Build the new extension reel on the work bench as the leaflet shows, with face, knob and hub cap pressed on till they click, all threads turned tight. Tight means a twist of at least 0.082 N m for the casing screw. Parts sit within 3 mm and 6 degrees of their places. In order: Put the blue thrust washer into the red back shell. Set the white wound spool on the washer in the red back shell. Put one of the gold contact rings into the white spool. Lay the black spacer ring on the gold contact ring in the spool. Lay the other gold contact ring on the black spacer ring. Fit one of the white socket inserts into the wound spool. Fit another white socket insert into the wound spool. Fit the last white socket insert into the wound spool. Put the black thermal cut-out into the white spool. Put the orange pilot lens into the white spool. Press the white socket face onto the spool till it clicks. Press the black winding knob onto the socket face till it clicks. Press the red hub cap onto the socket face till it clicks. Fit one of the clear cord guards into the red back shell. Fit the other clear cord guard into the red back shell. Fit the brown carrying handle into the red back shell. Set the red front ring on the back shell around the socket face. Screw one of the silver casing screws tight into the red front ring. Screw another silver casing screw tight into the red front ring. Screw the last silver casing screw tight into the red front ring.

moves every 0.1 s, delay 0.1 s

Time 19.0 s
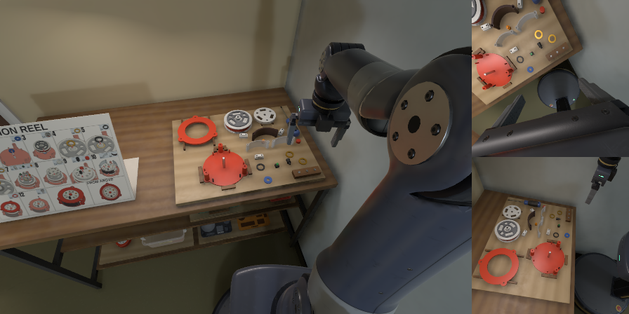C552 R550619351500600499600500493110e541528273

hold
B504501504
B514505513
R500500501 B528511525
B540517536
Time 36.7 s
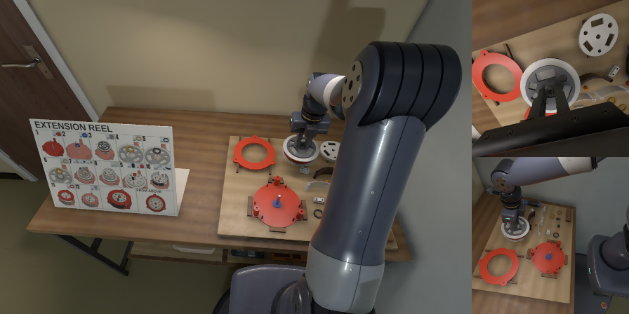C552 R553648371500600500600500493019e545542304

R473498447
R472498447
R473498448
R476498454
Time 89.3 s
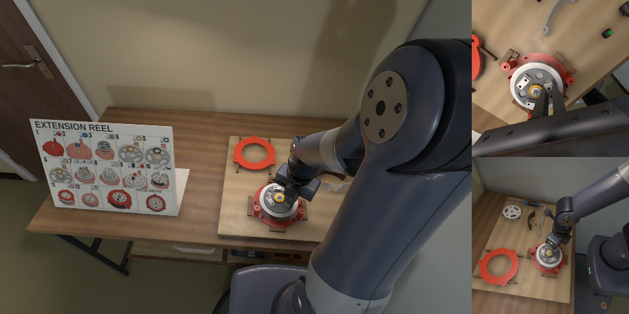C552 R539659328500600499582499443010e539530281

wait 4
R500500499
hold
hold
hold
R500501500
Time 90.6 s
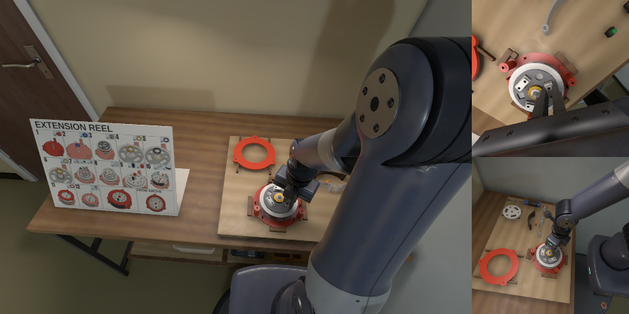C552 R539661328500600499582500443010e539531283

R501504500
hold
hold
R500502500500500499500
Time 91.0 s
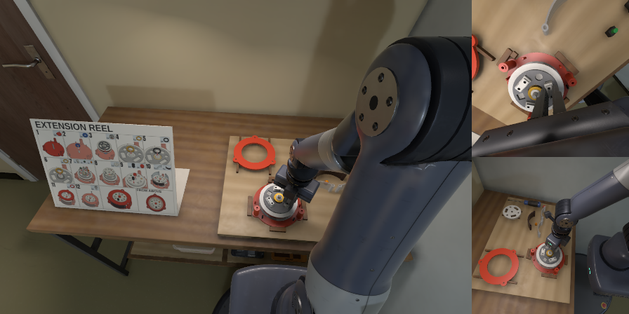C552 R539661328499600499582500443010e539531284

R500501500
hold
hold
R500501500500497500500
R500501500500495500500
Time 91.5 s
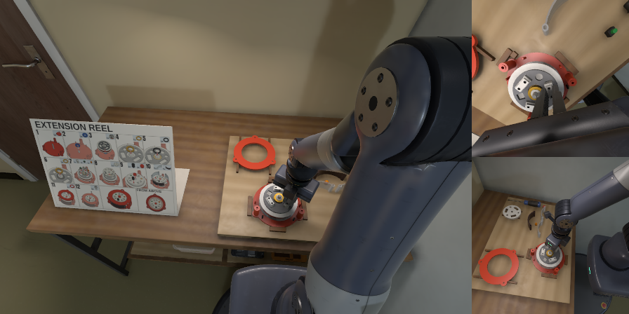C552 R539661328500600499582499443010e539531284

R500501499500500500500
R501501498501505500500
R501501499501506500500
R501501500500505500500
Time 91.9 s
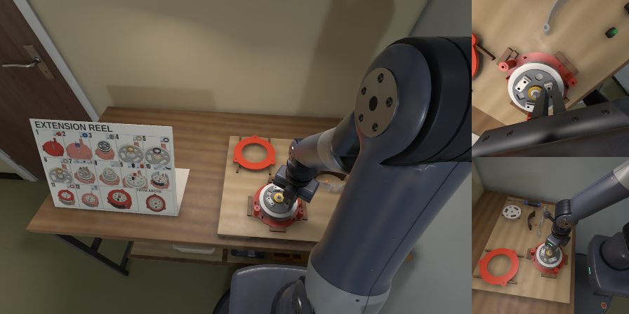C552 R539661328500600499582499443010e539531283

R501501500499499500500
R501501501500494500500
R501501501500494499500
R500501500
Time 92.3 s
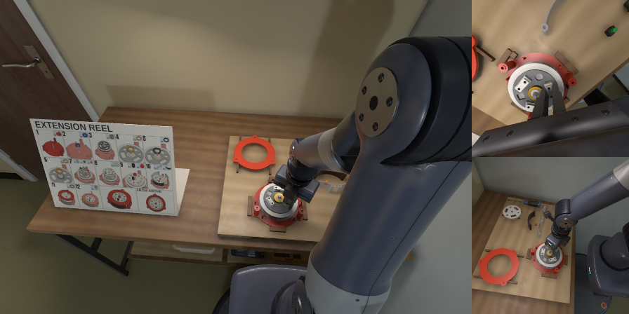C552 R539661328500600499583500444010e539531284

R499501499500502500500
R499501499501506500500
R500501499501504500500
R501502500500499500500
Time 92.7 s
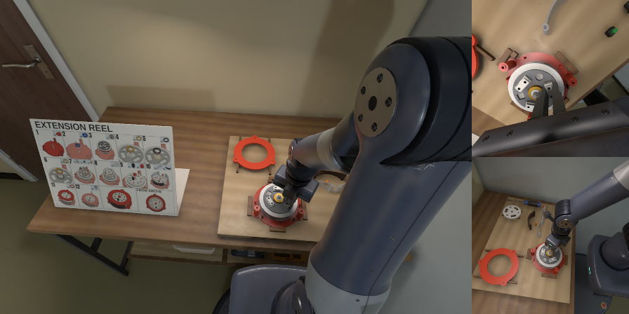C552 R539661328500600499582499442010e538531284

R502503500
R501504500500499500500
hold
hold
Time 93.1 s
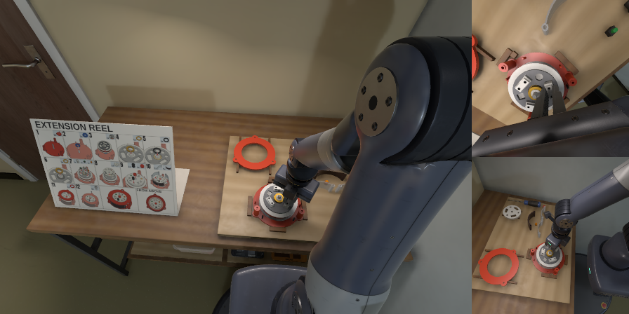C552 R539661328500600498582499443010e539531284

R501501500
R501498500
R501496500
R500496499
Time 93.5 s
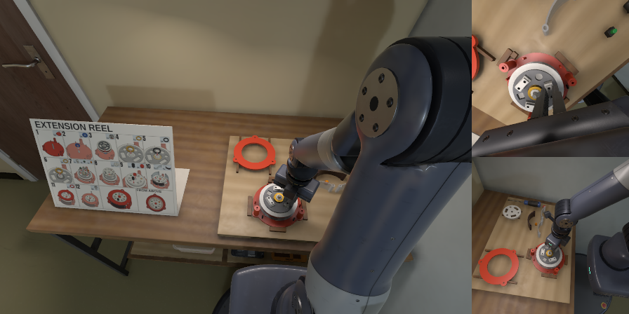C552 R539661328500600499582499443010e539531283

hold
hold
R501499500
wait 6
R500501500
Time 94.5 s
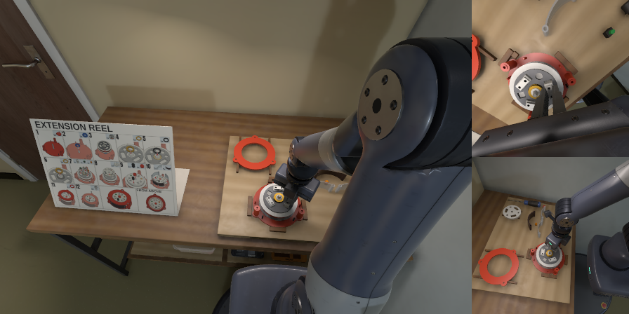C552 R539660328500600499582499443010e539531282

hold
R500501500
R500501500
R501503500
